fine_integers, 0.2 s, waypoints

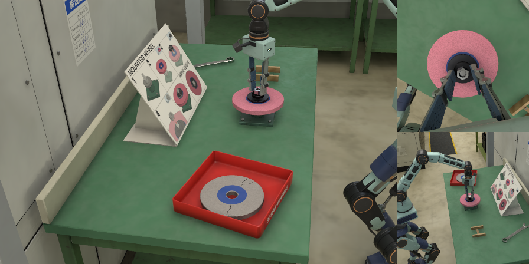R 555 -200 123, 0 0 -100, 52 -86 0, 37. Base. Camera 981 1288 935, -12 -83 -54, -98 17 -5
55544,-20047,12267,30247,8402,29,3652,0,0,0

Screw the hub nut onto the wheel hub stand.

55538,-20009,12270,27328,15506,-92,3653,0,0,0
